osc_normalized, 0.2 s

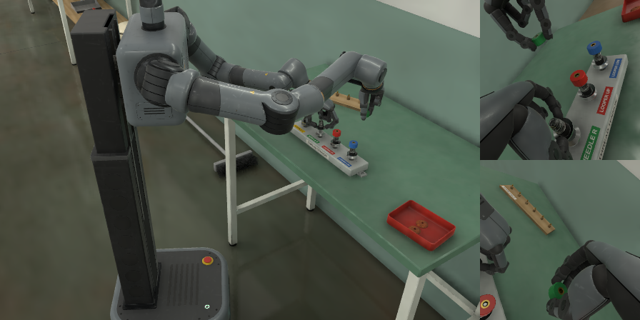R 690 26 158, 0 0 -100, 48 88 0, 19, tips 16 26 123, 25 62 125, 6 62 125, -14 43 56. L 569 96 62, 1 -8 -100, -99 16 -3, 15, tips 17 -24 108, 26 -66 109, 6 -44 65, -13 -42 58. Base. Camera 234 -1314 946, 3 81 -58, 100 -5 -1

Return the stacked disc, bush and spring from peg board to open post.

[0.000, 0.000, 0.000, 0.000, 0.000, 0.000, 0.90, 0.000, 0.000, 0.000, 0.000, 0.000, 0.000, 0.000, 0.000, 0.000, 0.000, 0.000, 0.000, 0.001, 0.000, -0.057, 0.000, 0.000, 0.000, 1.00, 0.000, 0.000, 0.000, 0.000, 0.000, 0.000, 0.000, 0.000, 0.000, 0.000, 0.000, 0.000, 0.000, 0.000, 0.000]
